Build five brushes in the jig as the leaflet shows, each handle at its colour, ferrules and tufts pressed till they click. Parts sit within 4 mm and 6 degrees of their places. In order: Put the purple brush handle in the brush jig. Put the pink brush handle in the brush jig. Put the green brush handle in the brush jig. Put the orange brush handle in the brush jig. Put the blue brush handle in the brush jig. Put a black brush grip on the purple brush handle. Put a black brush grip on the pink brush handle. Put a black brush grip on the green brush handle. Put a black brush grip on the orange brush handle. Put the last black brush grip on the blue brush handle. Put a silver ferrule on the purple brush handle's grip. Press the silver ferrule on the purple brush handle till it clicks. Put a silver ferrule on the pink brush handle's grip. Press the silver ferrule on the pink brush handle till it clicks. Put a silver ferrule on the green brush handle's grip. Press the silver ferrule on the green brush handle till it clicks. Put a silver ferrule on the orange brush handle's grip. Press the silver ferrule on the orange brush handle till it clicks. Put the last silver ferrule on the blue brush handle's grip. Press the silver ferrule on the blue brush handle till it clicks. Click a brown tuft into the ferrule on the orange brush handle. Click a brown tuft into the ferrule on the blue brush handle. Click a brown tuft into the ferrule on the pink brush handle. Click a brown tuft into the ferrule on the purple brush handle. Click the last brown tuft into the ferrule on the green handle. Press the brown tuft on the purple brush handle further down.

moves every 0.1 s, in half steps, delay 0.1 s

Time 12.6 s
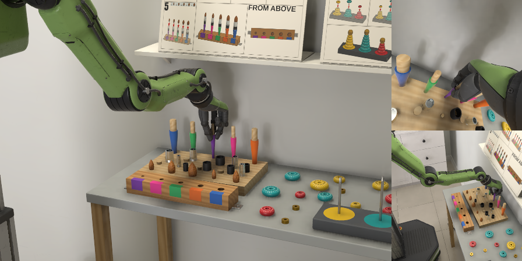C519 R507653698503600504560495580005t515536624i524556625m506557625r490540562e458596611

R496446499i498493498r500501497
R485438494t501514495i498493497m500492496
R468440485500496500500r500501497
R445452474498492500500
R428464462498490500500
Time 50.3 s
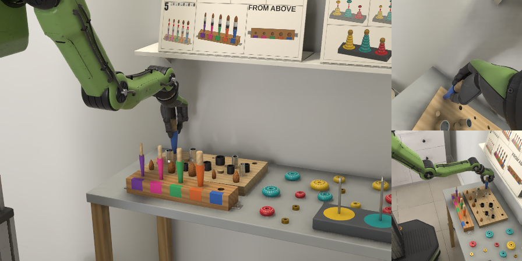C519 R478654711502600505534495594021t515528624i524563626m506565626r490541566e444597618

Rt501509497i499496498m500496498r500500498
Rt501516495i499494497m500494497r500500497
R500498502t501518495i498493498m500493497
R500486500i498492498m499492497r500500497
R500470500t501516496r500500497
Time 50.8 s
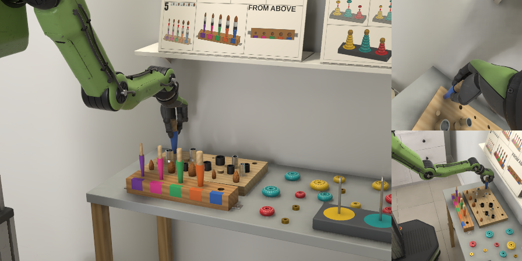C519 R478654711502600504534495594018t515529624i524562625m507564625r490541564e444597618

R500452500
R503440496r500500497
R511436479500504500500
R520438456500510500500
R529448433500516500500r500501497
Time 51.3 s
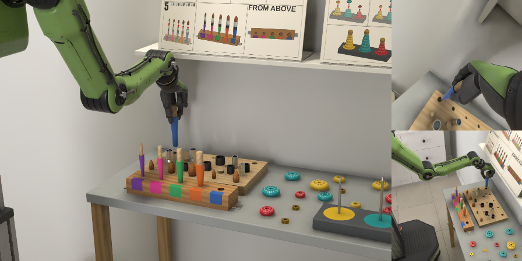C519 R479643710502600505535495594018t515530624i523562626m506563625r490541560e444599616

R535458420500520500500
R538472412498522500500
R539482408498524500500r500501499
R539492406498526500500
R539498404498528500500
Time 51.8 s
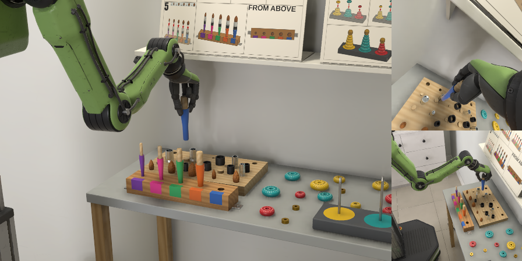C519 R488631687503600505552495585018t515530624i523562626m506563625r490542556e448606600

R539502404500530500500
R539508406500530500500
R539514406498530500500
R539516406498530500500
R537520406498530500500
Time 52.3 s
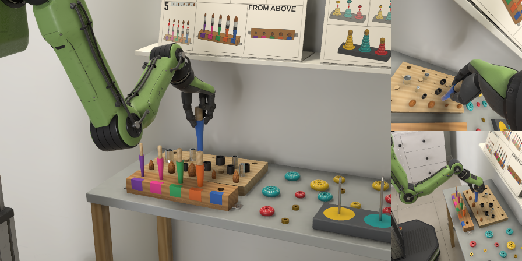C519 R499632661503600504573495568018t515530624i523562626m506563625r490542556e456608576

R535524408498528500500
R532528416500526500500
R529530423500522500500
R522526442498516500500
R515520462498510500500
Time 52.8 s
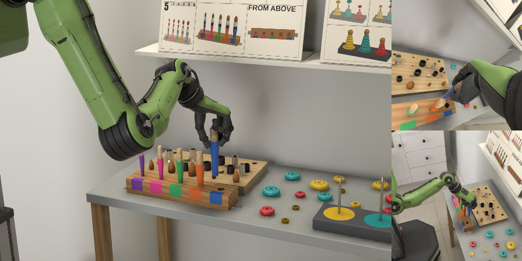C519 R508639637504600503588495547018t515530624i523562626m506563625r490542556e464603553

R509514479
R503508490t500515495r500501499
hold
R500500500500500500500
R500500500
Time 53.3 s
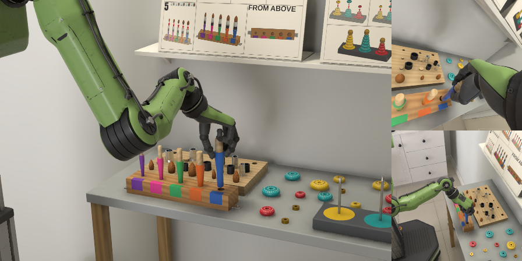C519 R510643632504600502590495543018t515530624i523562626m506563625r490543556e465600548

hold
R500500500
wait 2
R500500502
R501504504
R501508506500498500500
R501510504500496500500
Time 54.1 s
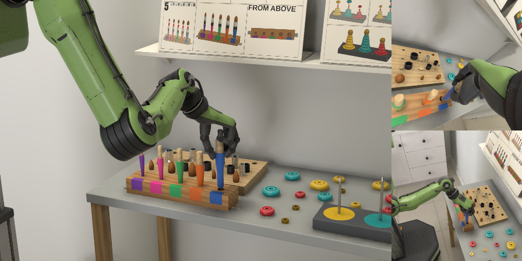C519 R510643632504600502590495543018t515530624i523562625m506563625r490543555e465601549

R500510502
R500510500500498500500
R500510500
R498512500500496500500
R498512500
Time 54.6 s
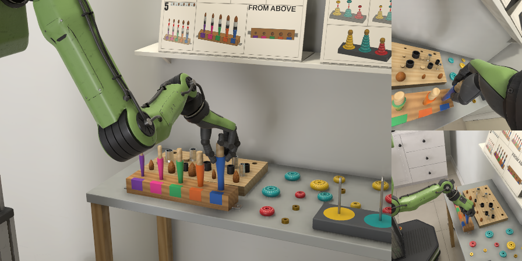C519 R510646633504600502589495545018t515530624i523562625m506563625r490543555e464601549

R500510500500498500500
R500510500500498500500
R500510500
R500512500500498500500
R500512500500496500500
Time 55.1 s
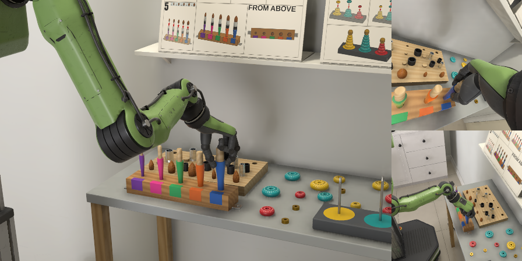C519 R510650633504600502588495548018t515530624i523562625m506563625r490543555e463602549

R500510500
R500510500500498500500
R500512500500498500500
R500512500502498500500
R498510500500498500500
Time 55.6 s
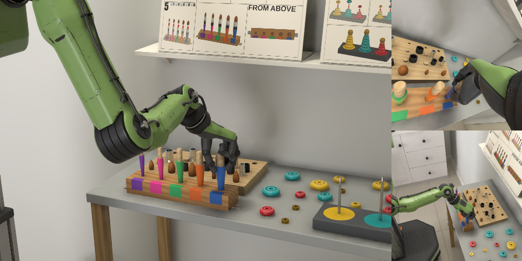C519 R510653633504600502587495550018t515530624i523562625m506563625r490543555e462602549

R498506500500498500500
hold
hold
Rt500513497i499493498m500494498
R500500500t500505499i500497499m500497499
Rt500499500i500501500m500501500
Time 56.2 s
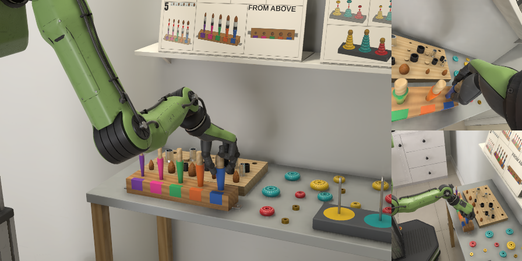C519 R510654633504600503586495551018t515530624i523562625m506564625r490543555e462602549

Rt500498500i500502500m500502500
Rt500497500i500503500m500503500
R500498500t500497500i500504500m500504500
R500486500500502500500t500495500i500507500m500505500r500498504
R500472500500506500500t501497500r500497506
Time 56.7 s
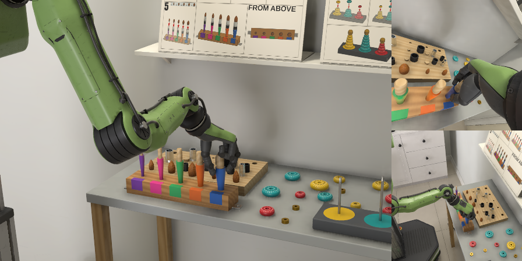C519 R510654632504600502586495551025t514526624i523565626m506567625r490543555e462602549

R500454500500510500500m501502500r500498508
R500442502500514500500
R499444504500514500500r500500505
R495454509t500504500i500495500m500496500
R482464530500494500500i500498500m500498500
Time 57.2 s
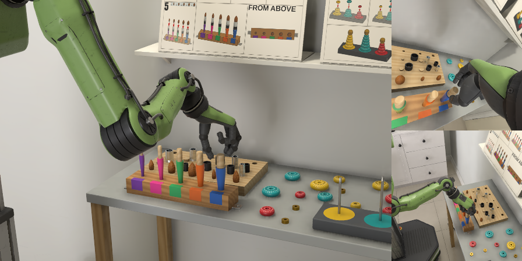C519 R510642633504600502591495542032t515523624i523571626m506570625r490541564e465601549

R469476550498482502500t500509499i500496499m500496499r500500499
R461494567498474502500t500499500i500499500m500499500r500500501
R455510577500468502500t500505499i500495499m500496499r500500499
R455526581500466502500t500499501i500498501m500499501r500500501
R457540581498466502500t500504500i500499500m500498500
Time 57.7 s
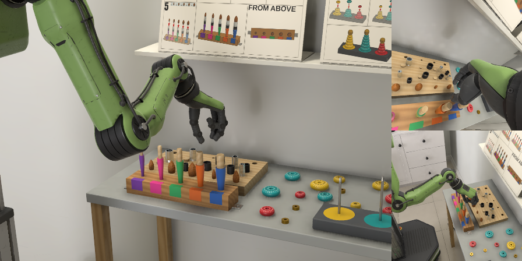C519 R502637647503600502582496557023t515528624i523566625m506566625r490540566e459606562

R459550579497470504500t500499501m500500501
R459558575499472504500t500499500
R465562568500476502500
R470562556500480502500
R478554541500486500500
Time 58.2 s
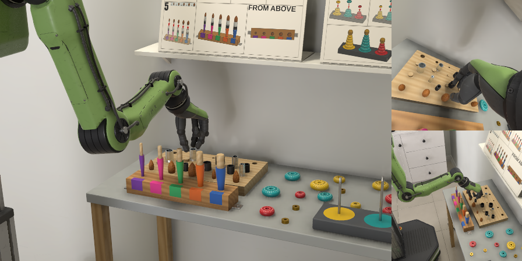C519 R491651668500600500563500578021t515529624i523565625m506565626r490541566e447610581

R486540526500490500500
R492524513
R497512504
R500506500
hold
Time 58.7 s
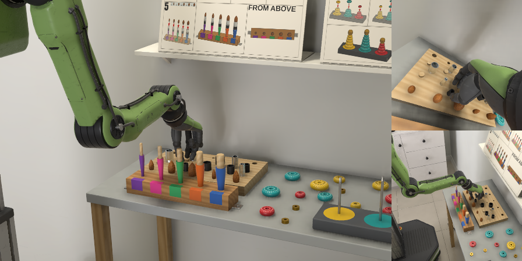C519 R488661674500600499556501583021t515529624i523565625m506565626r490541566e445610587

hold
hold
hold
R498510500500498500500
R496520499t500504500i500496500m500495499
R496522499m500494499
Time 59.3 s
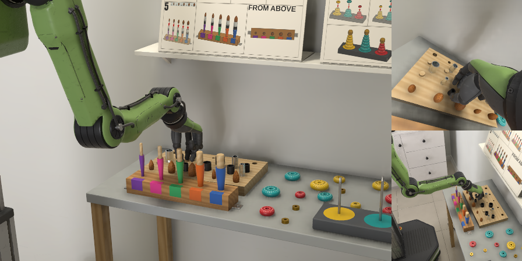C519 R487663674500600500556500583021t515529624i523565625m506565626r490541566e444610587

R498520500t500504500i500496500m500494500
R500514500t500504500i500495500m500496500
R500508500t500504500m500496500
Rt500504500i500495500m500495500
Rt500499500i500500499m500495500
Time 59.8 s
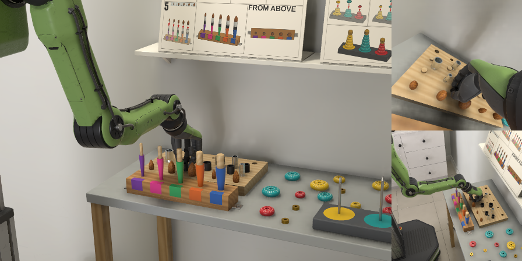C519 R487667674500600500556500583010t515534624i524559626m506558625r490541566e444610587

Rt500505498i499497499m500498499r500500499
Rt501512496i499495498m499497497r500500497
R500498500t501513496
R500486500r500500497
R498472500m500496498r500500497
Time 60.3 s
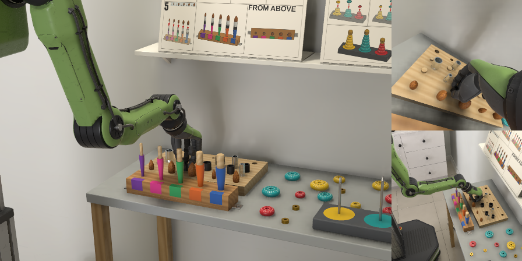C519 R487666674500600500556500583006t515536624i524558625m506556625r490541563e444610587

R490458499500498500500i499494498
R478446497500496500500r500500497
R457438490500490500500t502510497r500501497
R440434482500486500500t502511497i498493498
R430436468500486500500t502513496i498492497m500495498r500501497
